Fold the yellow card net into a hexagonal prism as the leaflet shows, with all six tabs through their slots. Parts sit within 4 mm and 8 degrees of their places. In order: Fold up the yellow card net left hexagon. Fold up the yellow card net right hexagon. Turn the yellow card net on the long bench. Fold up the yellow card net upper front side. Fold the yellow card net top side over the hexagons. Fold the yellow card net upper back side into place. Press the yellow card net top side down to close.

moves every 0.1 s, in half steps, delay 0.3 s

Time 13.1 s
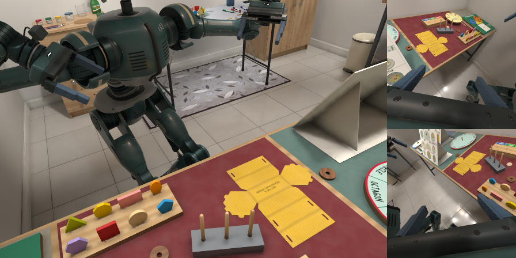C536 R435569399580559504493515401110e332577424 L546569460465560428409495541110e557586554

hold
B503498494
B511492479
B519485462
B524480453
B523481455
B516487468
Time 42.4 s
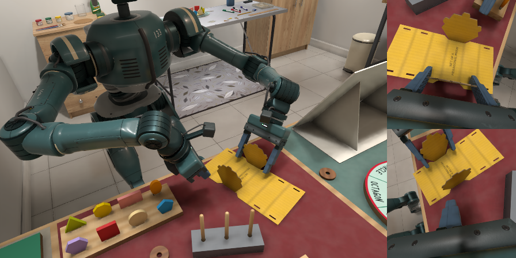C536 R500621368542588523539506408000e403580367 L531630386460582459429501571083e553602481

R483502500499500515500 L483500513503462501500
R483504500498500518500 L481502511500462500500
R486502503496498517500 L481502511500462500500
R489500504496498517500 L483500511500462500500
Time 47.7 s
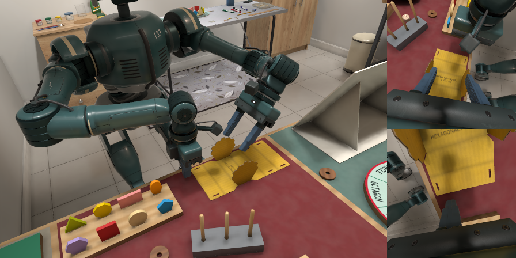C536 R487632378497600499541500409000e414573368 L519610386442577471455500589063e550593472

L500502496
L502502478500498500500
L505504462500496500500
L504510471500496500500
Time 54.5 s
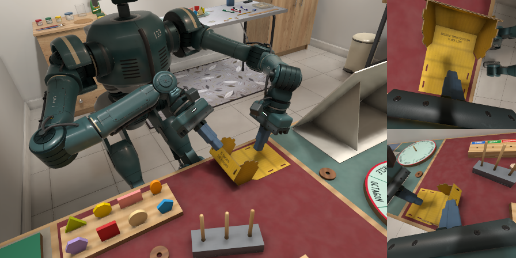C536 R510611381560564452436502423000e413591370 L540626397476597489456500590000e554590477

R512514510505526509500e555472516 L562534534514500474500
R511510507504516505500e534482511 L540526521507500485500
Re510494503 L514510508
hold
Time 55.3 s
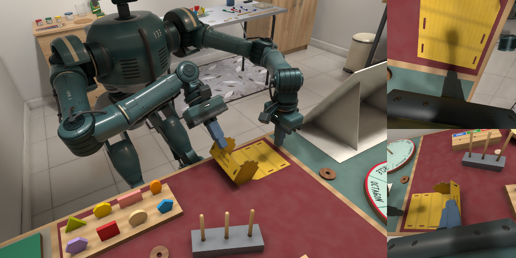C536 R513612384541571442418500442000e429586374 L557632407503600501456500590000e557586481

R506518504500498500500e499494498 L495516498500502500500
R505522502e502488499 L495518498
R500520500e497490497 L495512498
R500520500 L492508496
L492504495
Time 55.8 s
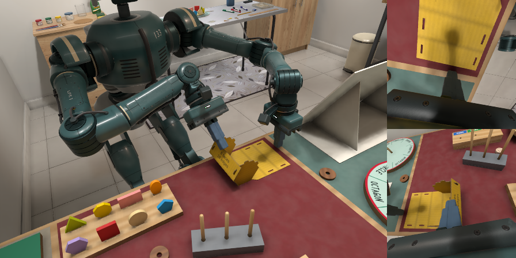C536 R514614384541571442418500442000e429586374 L556633407503600501457500590000e557587481

L491502493
L491500493
L489496493500500504500
L489490493495500510500
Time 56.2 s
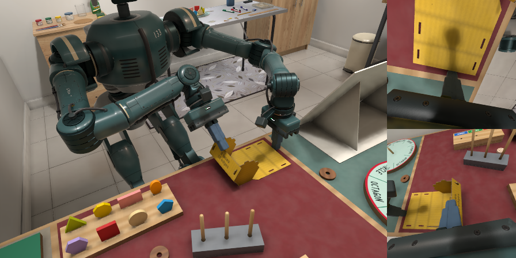C536 R514615384542569442419501442000e429584374 L555635407503600501457500590000e557588480

L491490493489502521500
L492492495484502532500
L492492495482502537500
L492488495482502537500
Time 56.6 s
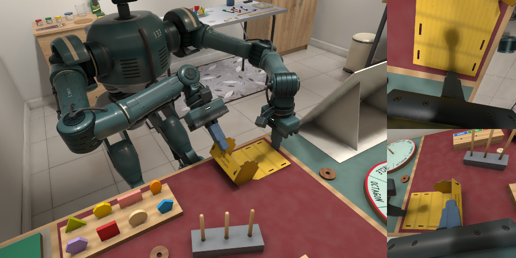C536 R514615384542569441419501442000e429584374 L554634406502600501456500590000e557588480

L492486495485500533500
L492482495487500528500
L492474495493500522500
L489464493500500517500
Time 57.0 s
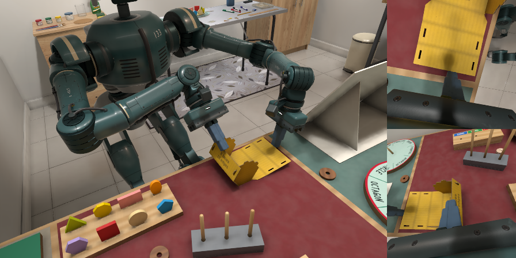C536 R514615384542569441419500442000e429584374 L554632406479597489457500590000e558590485

L484456491506500515500
L479452491510500515500
L474450486512500515500
L468450482513500512500
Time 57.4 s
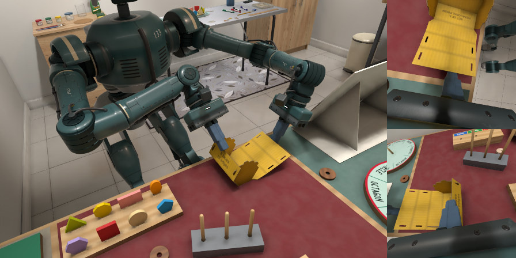C536 R514615384542569441419500442000e429584374 L551626405463592485457498590000e558590486

L461452481513500512500
L456458478511500511500
L457472476508500510500e482478468
L458488473505498507500
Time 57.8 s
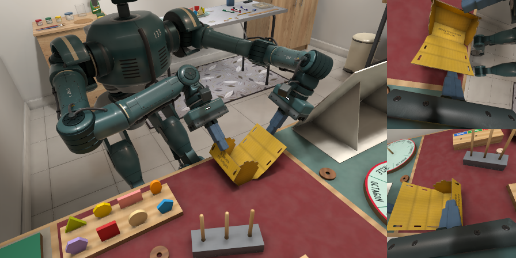C536 R514615384542569441419500442000e429584374 L546616402454589492458486589000e556585478

L462510474
L463530475501500502500
L470544477
L478546481
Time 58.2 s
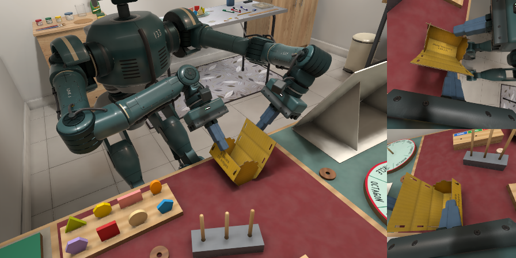C536 R514615384542569441419501442000e429584374 L538609398449586497458478588000e552581471

L482536487
L484526491
L486512490
L488506492
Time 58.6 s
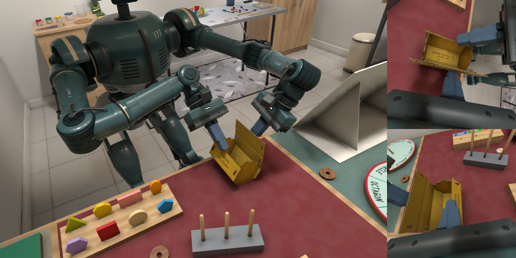C536 R514615384542569441419500442000e429584374 L530616393448585497458477588000e549584467

L492504495
L494506496
L492508496
L492510495
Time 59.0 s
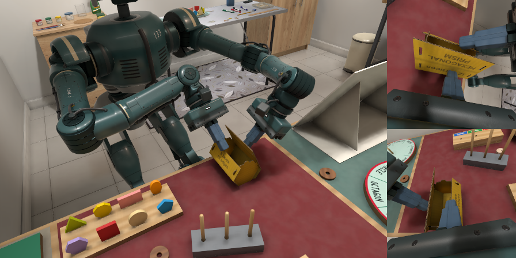C536 R514615384542569441419500442000e429584374 L528619392448585497458477588000e548586467

L492510495
hold
hold
R500514500 L504496500
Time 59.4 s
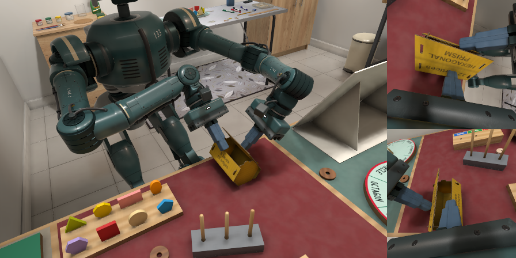C536 R514615384542569441419500442000e429584374 L527620392448585497458478588000e548586466

R500508500 L519484506
R500498500503500503500 L550468520498498501500
R499484498 L574458532492496501540
R500458494503502501500 L570458540482492503540
R500438489503504503500 L552460542471488502540
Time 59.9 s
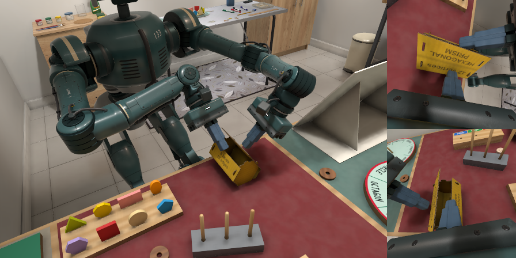C536 R514615384542570442419500442000e429584374 L529618392448585497458478588000e548585467

R512446491512510508500 L535466542467486504540
R526464496519514512500 L527468539469486503540
R539486500522516513500 L515482524480490503540
R540504504519516512500 L505494509492496501540
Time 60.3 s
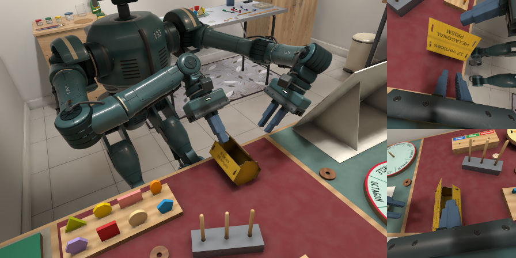C536 R514606383539572443417500444000e430580374 L542609400447583480453491588022e557585479

R523518504514510508500 L499502498500500500540
R504524500 L499500498500500500540
R492522496 L498500501500500500540
R486520492 L500500500500500500539
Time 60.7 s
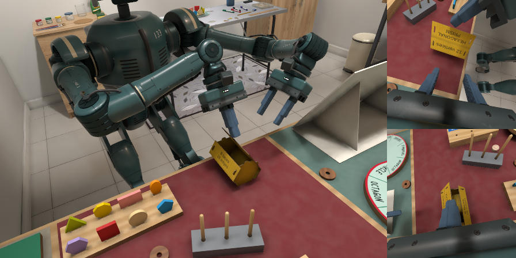C536 R521603383527582450412500453000e440576379 L545606405448579467448501585053e562588492

R486520492
R487522494
R490524495
R492526495
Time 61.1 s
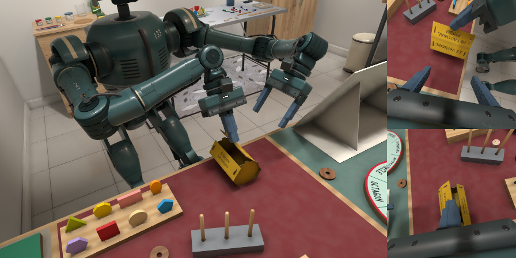C536 R520607382525584452411500454000e440578379 L545606405448579467448501585094e561588492

R494526496
R497524497
R497520499
R499516498
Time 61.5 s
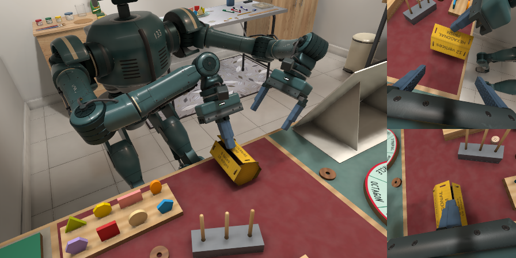C536 R518611381525584452411500454000e437581377 L545606405448579468448501585110e561588492

R500514500
R500518500
hold
hold
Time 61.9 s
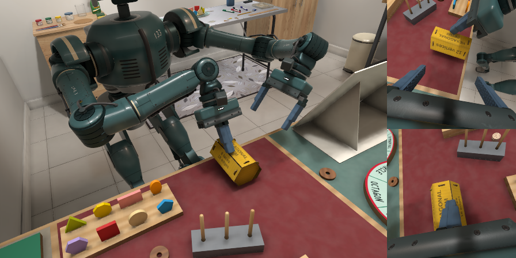C536 R517615381526584451411500454000e436583377 L545606405448579468448501585110e561588492

hold
hold
L504502499
hold
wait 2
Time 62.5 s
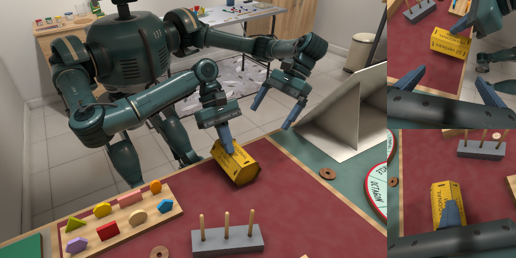C536 R517615381526583451411501454000e436583377 L545606405448579468448501585110e561588492

R500498500
R499478503501500504540
R493456515501500502540e501466497 L500502500
R482442532500498500540e499444496 Le499502498
R473452547503492501540e492436495 L500500500e498502501
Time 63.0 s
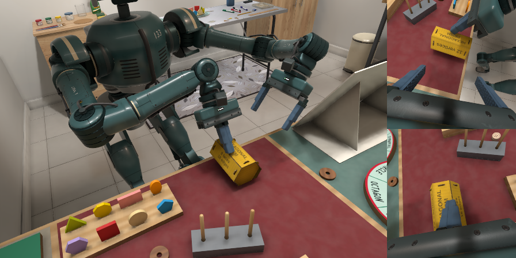C536 R517614381525584452411500454000e436583377 L545606404448579468448500585110e561588492

R468466557503488503540e487436494 Le499500498
R465478560504488505540e486438497
R464482563506486504540e485440499
R462484563506484504540e487460499
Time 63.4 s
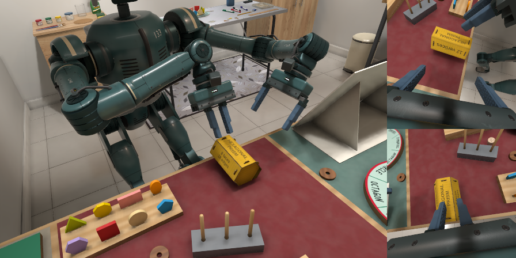C536 R513604389526584453413500451029e435573376 L545606405448579467448501585110e561588492

R460486564506484504540e490466502
R462488563506484504540e493464505
R465490560506486504540e498474505
R478494538503490503500e499488503
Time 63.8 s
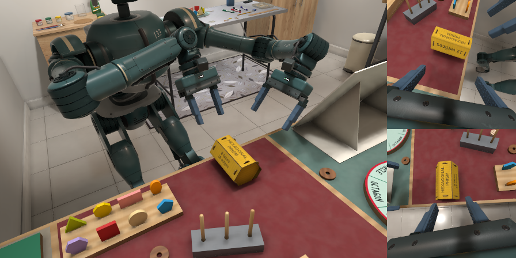C536 R505600402529586459419500442065e433561376 L545606404448579468448501585110e561588492

hold
hold
R500500500
hold
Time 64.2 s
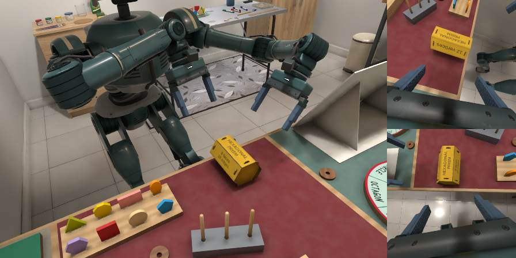C536 R499598412531588464424500435101e432556377 L545606405448579468448501585110e561588492

hold
hold
hold
hold
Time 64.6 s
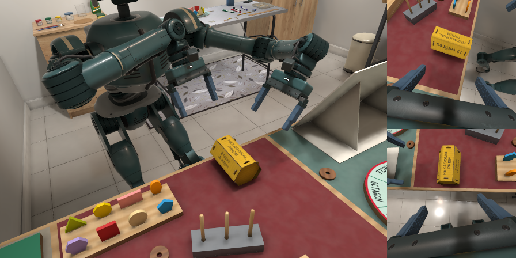C536 R499598412531588464424500435109e432556377 L545606404448579468448501585110e561588492

hold
hold
hold
hold
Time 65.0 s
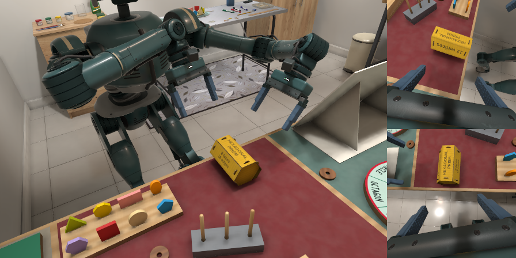C536 R499598412531588464424500435109e432556377 L545606404448579468448501585110e561588492

done
